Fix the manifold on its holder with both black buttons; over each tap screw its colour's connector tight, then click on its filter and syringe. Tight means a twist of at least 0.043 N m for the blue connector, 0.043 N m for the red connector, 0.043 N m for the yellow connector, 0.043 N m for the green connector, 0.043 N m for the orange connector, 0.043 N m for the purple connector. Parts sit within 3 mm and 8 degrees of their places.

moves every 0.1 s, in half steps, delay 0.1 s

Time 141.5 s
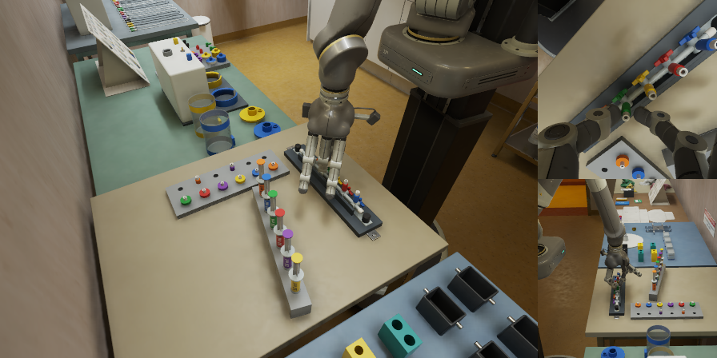C545 R532631396499600500471500404014t500480676i530622660m500517678r470623659e567471415

R500500500500508500500t500499500m500498500
R500500500500526500500t500506497i500502498m500489495r500501499
R499500502500546500500t500514494i500499501m500479490r500498502
R499500502500572500500t500519491i500495504m500472485r500494505
R500500500500592500500i500493506r500492506e526508472
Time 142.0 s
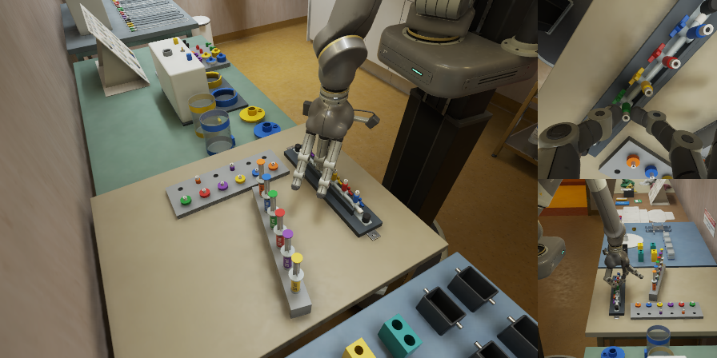C545 R532631396499600500451500413007t500482675i530620661m500513678r470621661e568471413

R500500500500600500500t500518492i500492506r500492506
R500500500500602500500i500493505r500494504
R499500502500602500500i500495503r500498501
R499500502500600500500
R502500501500600500500e530512465
